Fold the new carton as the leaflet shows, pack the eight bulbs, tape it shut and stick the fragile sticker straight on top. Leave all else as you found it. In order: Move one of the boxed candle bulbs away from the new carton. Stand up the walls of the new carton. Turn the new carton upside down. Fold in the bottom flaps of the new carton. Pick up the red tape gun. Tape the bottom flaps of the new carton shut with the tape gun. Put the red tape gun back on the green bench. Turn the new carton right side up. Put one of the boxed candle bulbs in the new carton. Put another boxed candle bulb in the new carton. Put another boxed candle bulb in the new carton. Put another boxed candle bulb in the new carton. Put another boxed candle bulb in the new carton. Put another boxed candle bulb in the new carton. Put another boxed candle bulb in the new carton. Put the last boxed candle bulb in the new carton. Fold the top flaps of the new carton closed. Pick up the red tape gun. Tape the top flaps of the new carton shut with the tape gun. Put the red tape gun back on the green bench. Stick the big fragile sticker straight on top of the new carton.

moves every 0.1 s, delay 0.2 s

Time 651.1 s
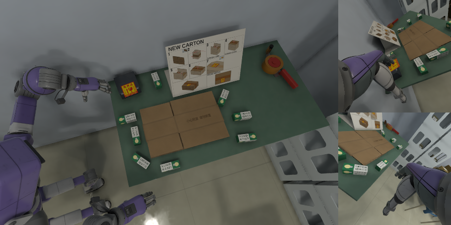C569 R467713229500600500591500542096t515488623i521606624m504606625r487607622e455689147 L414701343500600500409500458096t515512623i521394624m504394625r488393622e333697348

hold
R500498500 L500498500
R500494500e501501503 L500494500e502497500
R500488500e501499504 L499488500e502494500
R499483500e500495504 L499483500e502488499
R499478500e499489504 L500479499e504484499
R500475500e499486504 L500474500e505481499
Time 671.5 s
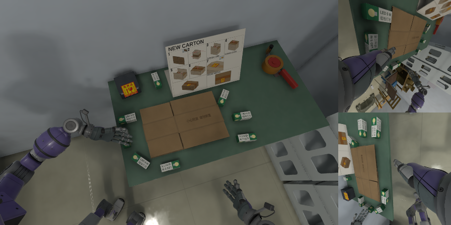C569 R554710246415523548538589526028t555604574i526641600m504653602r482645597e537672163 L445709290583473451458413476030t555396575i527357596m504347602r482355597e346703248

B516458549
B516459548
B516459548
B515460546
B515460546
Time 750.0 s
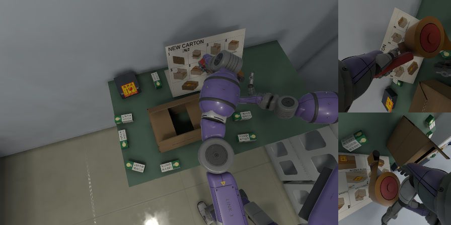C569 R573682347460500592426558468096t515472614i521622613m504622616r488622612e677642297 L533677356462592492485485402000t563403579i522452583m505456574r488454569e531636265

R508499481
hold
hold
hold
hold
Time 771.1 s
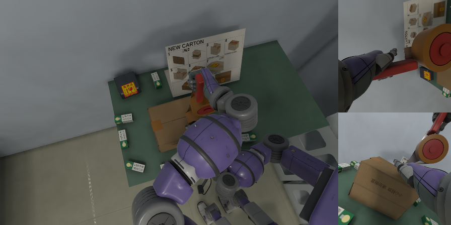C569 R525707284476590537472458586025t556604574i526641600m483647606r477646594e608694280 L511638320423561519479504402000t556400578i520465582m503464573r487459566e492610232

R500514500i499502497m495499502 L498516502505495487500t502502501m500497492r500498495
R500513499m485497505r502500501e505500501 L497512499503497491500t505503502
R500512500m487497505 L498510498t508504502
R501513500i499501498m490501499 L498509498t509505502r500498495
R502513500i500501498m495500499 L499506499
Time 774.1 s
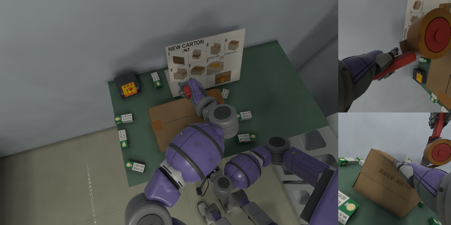C569 R524716283475587541466452581030t556604574i527644597m503654601r483646596e610696280 L506649318431570518485511402000t562402578i521464574m505462570r488460565e487616229

Ri498497503r499486514 L472514492502500493500
Rm504494506r499485514 L471513491502500493500
Ri499498502m504493507 L471513491502500493500e485512475
Ri499497503r499486513 L470514491502501493500e486511472
Rr499485513 L468515491503501493500
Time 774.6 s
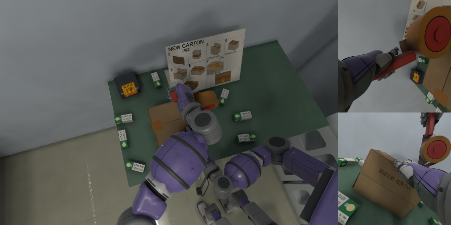C569 R523716284475587542466452581030t556604574i527643597m504654602r483646597e610696280 L496654315441578521487516402000t562402578i521464574m505462570r488460565e479623217

L467516490503500492500
Rm503494506r498485513 L466518490503500492500
Ri499498502r498485514 L466517490503500492500
L466516490502500493500
Rm502494506 L466515490502500494500
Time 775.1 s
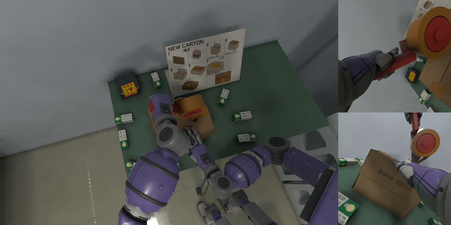C569 R523716284475587542466452581029t556604574i527643598m505653602r483645597e610696280 L481661310455585526490524403000t562402578i521464574m505462570r488460565e473630202

L466513491502500496500e497506481
Ri499498502 L466512491502500497500
L465512490501500497500
L465513490501500496500
L464513490501500496500
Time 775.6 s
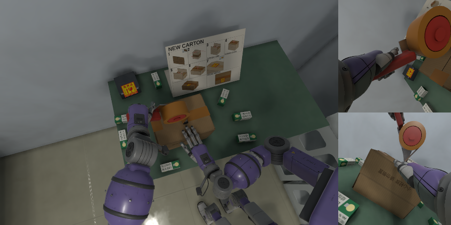C569 R523716284475587542466452581029t556604574i527643597m505653602r483645597e610696280 L465668304467589530494530405000t562402578i521464574m505462570r488460565e472635192

Ri499498503 L465512491502500497500
L465512490502500497500
Ri499498502 L466512491501500497500
Ri499499502 L465512491501500497500
Rr498485514 L467511491501500497500
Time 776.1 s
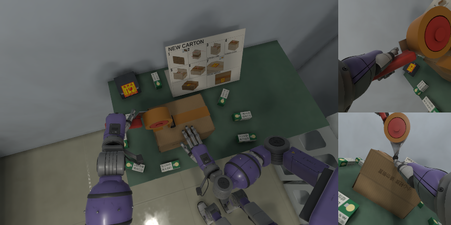C569 R523716283475587542466452581029t556604574i526643598m505653602r482645597e610696280 L448674299477592533498533406000t562402578i521464574m505462570r488460565e471638187

L479508494
Ri500496504m502495506
Ri500499501
Ri500495504
R501508501i500500499m501495505
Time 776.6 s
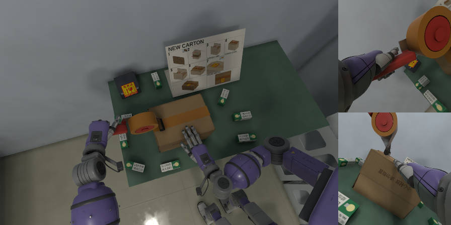C569 R523716283475587542466452581029t556604574i526643598m505653602r482645597e610696280 L438677295482592535500535406000t562402578i521464574m505462570r488460565e471640188

R501497501i501500499 L499501500
R501486504i501500498 L500501499e500496498
R499486521495500499500i501501497m501498503r499487511
R498494539i500503496m500503497r499490508e511488516 L501500498500499502500
R497503549m499504495r500495504e514489517 L501501498
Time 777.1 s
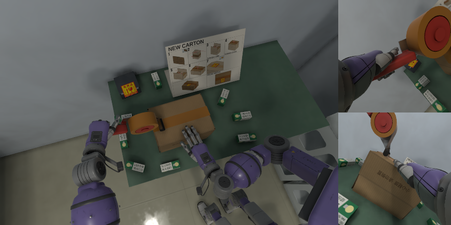C569 R523712284476589539465454582025t556604574i526640601m506648607r482635607e610693282 L438677295482592534500535406000t562402578i521464574m505462570r488460565e471639187

R497508545r500497502e512492513 L501501498
R498519529m499502497r500499501e510500504 L500501498
R500529512r500499501e507506497 L499501498
R501525502r499497503 L489504496500500501500r500498495
Rr498496505 L478507495500500499500
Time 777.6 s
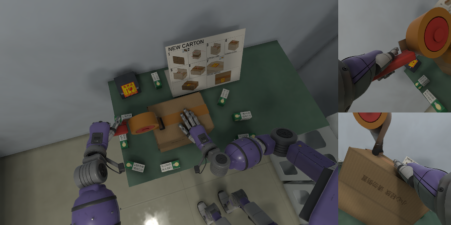C569 R522714303476589539465454582028t556604574i526641601m505653602r483641602e614691286 L439677294482592535501536407000t562402578i521464574m505462569r488460565e471639185

R501513501t499500500i500497503m500499502r498494507 L472508494500500498500
Rt499500501i500500499 L472506495500500499500r500498495
Rt501499501i500497503r498490510 L473501496
Ri501500498r498489511 L476497498
Rt499500501i501500498r498492507 L484498501m500497493r500498495
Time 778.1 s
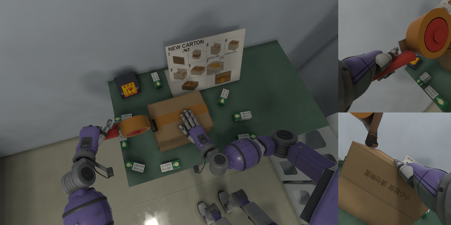C569 R522716303474587541466452581030t555604573i526644597m505655601r483646596e615691286 L428679290486592536503536407000t563403578i521464574m505463569r488460564e471642189

Rt501499501i501500497r498488511 L493504504
Rt500500501r497492507 L504507506
Rt499500501i500498500m499498502r497489509 L512504508
Ri500499498r497492507 L517502508m501497493
Rt498499502i500500499 L516502507
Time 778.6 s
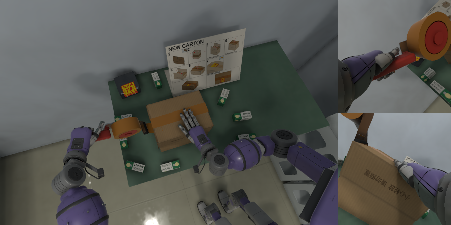C569 R521716303474588541466452581030t556604574i527643595m504655600r482646595e615691286 L424681291483592535502536407000t564404579i521464574m505463568r488461563e471643191

Ri500499500m500497504r498491509 L511506505e500497498
Ri500499502m500496505 L508510505i501499492m500497492
Rt498500502i500500502r498490510 L506514505r500498495
Rt499500502i500500503m501495505 L505516504
Rr499490511 L505517504
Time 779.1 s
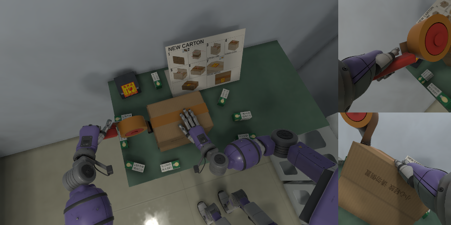C569 R521716303474588540466453581029t553605574i527643594m504655600r482646595e615691286 L428684293482592535502536407000t564404579i521465574m505464568r488461563e471642190

Rt501499502i499499502 L505514503501500498500
Rt501498502i499499502m502495506 L511500505499500504500
Rt499499502 L517484506496500510500
Rt496500502i500498502r500490511 L520473508495499513500
Ri500499502m502494506r500489511 L521473507495499514500
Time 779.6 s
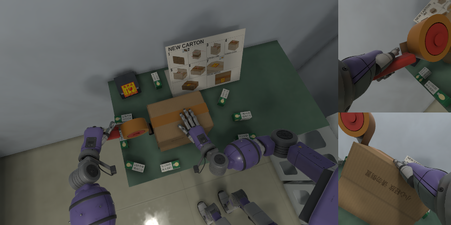C569 R521716303474588541466452581031t557603574i527644596m503655600r481646595e615691286 L430688293477591534499534406000t564404579i521465574m504464568r488461562e471642189

Rt499499502i500498502m502494506r500489512 L521474507495500514500
Rr500488512 L521475507495500514500
Ri499498502m501494506 L521477507495499514500e501487503
R501512500m501494507 L519478506495499513500
R501507500t501499501m501494507r499488512 L502486501
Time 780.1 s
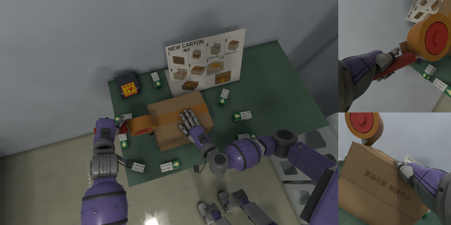C569 R522716304474587541466452581030t555604575i527643597m505654601r482646596e615691286 L439674296451583525490523403000t564404579i521465574m505464568r488461562e472635188

R501501500 L484495495500500497500
R501495500t501500500 L471498491502500493500
R502489499i499500500m500496505 L471493491503500492500
R510477495t500501499i500501499 L475476492503500492500
R518464492m499502497r500493506e506491511 L478459493503500492500
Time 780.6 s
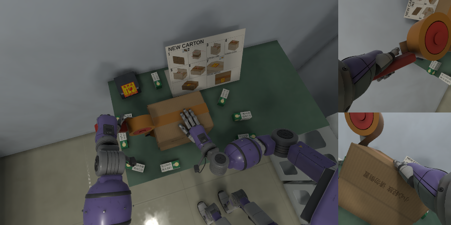C569 R522714303476588540466454582028t556603576i526642598m505649606r482641602e615690287 L434669294446581523490520403000t564404579i521465574m505464568r488461563e472634188

R522456489t501500499i501501499m499503496r500503497e506488513 L481451493502500493500
R522457488t499501499m499504495r500510491e503488511 L482454493501500493500
R514473492m500503496r500511490 L489470496501500495500
Rm500502498r500506493
Rt501500500r500503496
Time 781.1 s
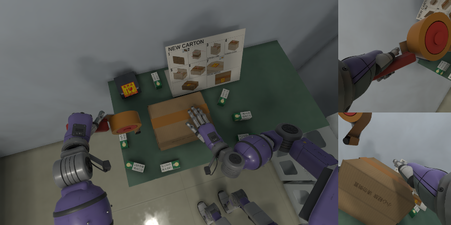C569 R531695299476589538465456583029t556604574i527643597m504652603r482641602e617685292 L424649291455585526492525403000t564404579i521465574m505464568r488461562e472629191

R500500500r501500499
Rr501499500
L501499499
Rt499500500r499503496
Rr499505494 L500499499
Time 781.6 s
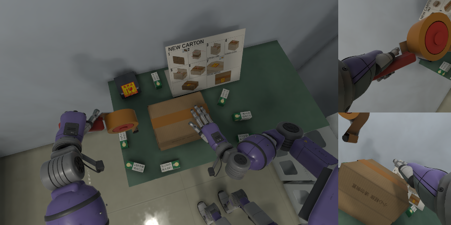C569 R532694299476590537465456583029t557604574i527644597m504653602r483641603e617685292 L423649291455586526492525403000t564404579i521465574m505464568r488461562e472629191

hold
hold
hold
Rt504498501i500499501r500502497
Rt524479509i498496503m500497502
Rt529447526i496492507m500490506r502499499
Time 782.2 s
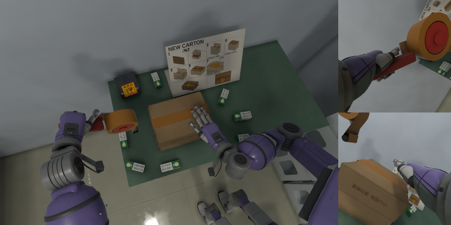C569 R532695299476590537465456583030t556604574i527643597m504653602r483642601e617685292 L423649291455586526492525403000t564404579i521465574m505464568r488461562e472629191

Rt509414538i495490508m500484506r503496501
Rt465398532i496491506m499485502r504488504
R500500500t435410510m499488500r503488504
Rt443447496r502496499
Rt470473488m500497500r501501498
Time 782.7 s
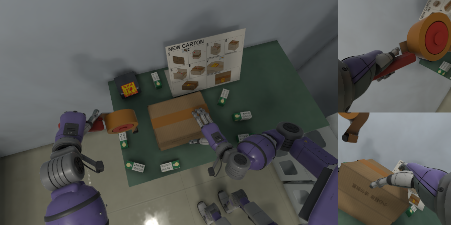C569 R531695299476590537465456583096t548491618i521631607m504634608r487630607e617685292 L423649291455586526492525403000t564404579i521465574m505464568r488461562e472629191

Rt489489493
Rt500494495
Rt496499498
R501494500504497496500t498505504i500495505m500495505r500494505 L505489502
R502483502511491489500t498505504 L512470506500499498500
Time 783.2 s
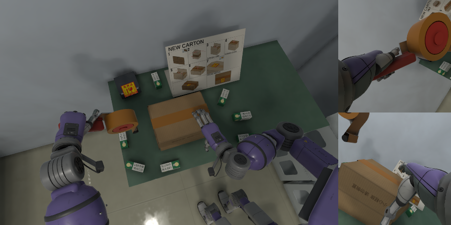C569 R531695299476590537465456583096t517463607i521630607m504630608r488631605e617685292 L423649291455586526492525403000t564404579i521465574m505464568r488461562e472629191

R504475503516486484500t500504504i500494505m500494505r500494505 L526463513500498499500e505480509
R505472504519485482500t500503503i500495504m500495504r500496503 L541474520499498499500
R506474504518486482500t500503502m500496502e503467517 L549491525498498500500
R505472504519485482500t500503501e505464516 L553496529
R506475505518485482500i500496502m500498501e509466515 L553499528499498499500
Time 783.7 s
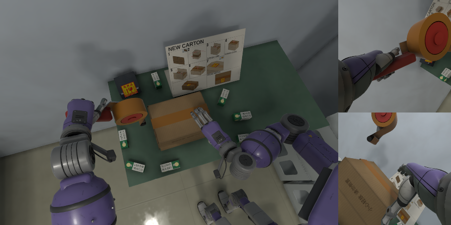C569 R534683301488581557438449560096t515470613i521622614m504623615r488623611e617673299 L438638298453585523494523403000t564404579i521465574m505464568r488461562e474622195

R507479506518485482500t500499500i500499500m501500500 L553500527499498499500
R508480507518485482500t500499500i500498501m500499500 L554499528499499499500
R510482508518486482500t500505503i500496502m500498501 L553498528499499499500
R512486511518486482500t500512505i500493503m500496501 L553499528e514485531
R514489513518485482500t500501500i500502499m500501500 L552499527500499499500e517484533
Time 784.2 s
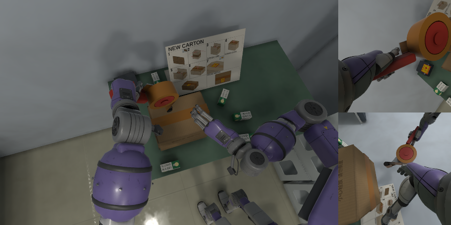C569 R537671305493561579411460523096t515472614i521619616m504620616r488623612e623657305 L464637313451585520496521402000t564404579i521465574m505464568r488461562e478616208

R517492516518485482500t500496498 L554499528499499499500e520485535
R520496518518485482500m500503499 L554499528499498499500e524486538
R520500519518486482500i500502499 L553498528
R519504519517486482500 L551500527500499500500
R519505519518485482500e539483494 L551502526500499500500
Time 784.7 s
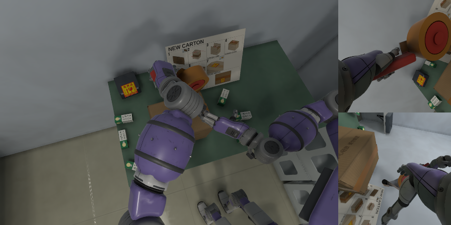C569 R546667314486535593401489489096t515472614i521621615m504621615r488623612e642646308 L491638328450585517499518402000t564404579i521465574m505464568r488461562e489609226

R519507518518485483500e539485493 L550510526499498500500
R519511518518485483500e535489491 L543522523499498499500
R518518518518485482500 L531539516499498499500
R516521517518485482500 L516550508499499499500e508517518
R514525514518485481500 L506557503499499500500e502520513
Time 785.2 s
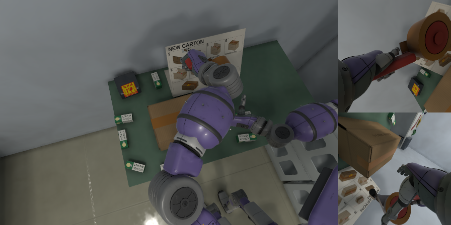C569 R555671324468511594410527466096t515472614i521621615m504622615r488623612e661639304 L514646340448584513502517401000t564404579i521465574m505464568r488461563e503609243

R511519510514489486500 L501543500
R506510505508494493500 L501524499
hold
R500500499
hold
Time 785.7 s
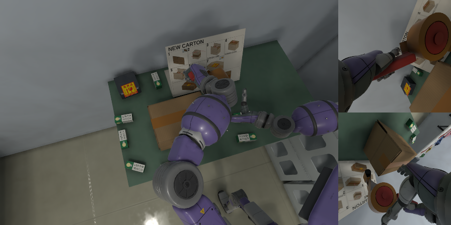C569 R559678328454499589423551461096t515472614i521621615m504622615r488623612e667639302 L515665341446583512502515401000t564404579i521465574m505464568r488461562e503616247

R500500500
hold
L500498500
R499498500
L500498500
hold
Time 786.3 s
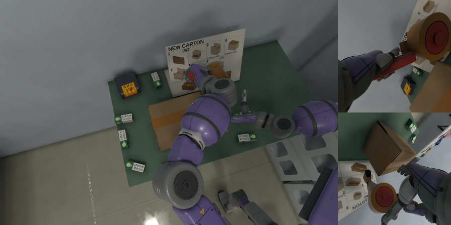C569 R558678328454500589423550461096t515472614i521621615m504622615r488623612e667639302 L515664341446584512502515401000t564404579i521465574m505464568r488461562e503616247

hold
R493500515500501499500 L500499500
R486500530
R482500536
R484501533t500503502i500497502m500498502r500497502 L500499500
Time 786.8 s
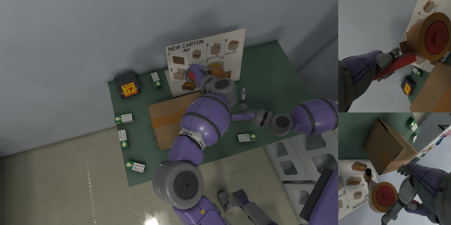C569 R556677334455500589423551462096t515472614i521621615m504622615r488623612e664638303 L515664341446583512502515401000t564404579i521465574m505464568r488461562e503616247

R488500525t500504502i500498501m500499500r500495503
R492499518t500514506i500492504m500496501
R493499513t500502502i500498502m500497503e490497503
R494500512t500506503i500495502m500497501e492497502
R496500507t500494498i500501500m500501501e495499501
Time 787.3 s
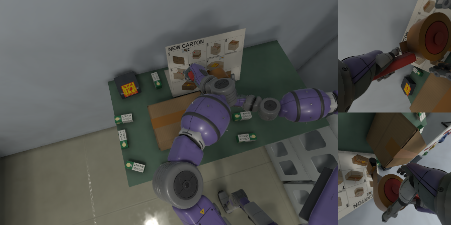C569 R549678347455500589423551462096t515481618i521615618m504618617r488618614e657637305 L515664341446583512502515401000t564404579i521465574m505464568r488461562e503616247

Rt500500499i500498501m500499500e499500500
Rt500501500i500499501m500498501r500497503
Rt500505501i500496502r500493505
Rt500506502i500496502m500497502
Rt500500501i500498502m500498503r500497502
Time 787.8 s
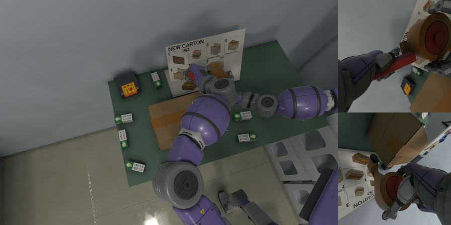C569 R548678349455500589423551461096t515481618i521613619m504616619r488615617e656637306 L515664341446583512502515401000t564404579i521465574m505464568r488461562e503616247

Rt500500502i500499502m500497503r500495503
Ri500498502m500496503r500495502
Rt501502501i500494503m500495503r500494502
Rt501500500i500497502m500495503r499494501
Rm500495502r499495500
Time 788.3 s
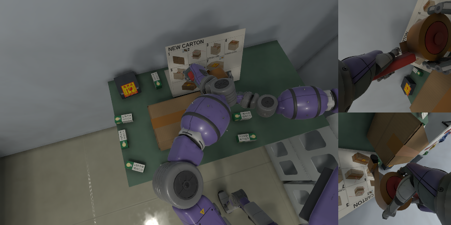C569 R548678349455500589423551461096t514481620i521610622m504611623r488607621e656637306 L515664341446583512502515401000t564404579i521465574m505464568r488461562e503616247

Rm500494501r500495500 L500499500500500498500
Rm500495501r500495500
Rm500496500r500495500
Rt500501500m500494500r500495500
Rm500499500r500495500
Rt501520505i500487504m500496501r500502500
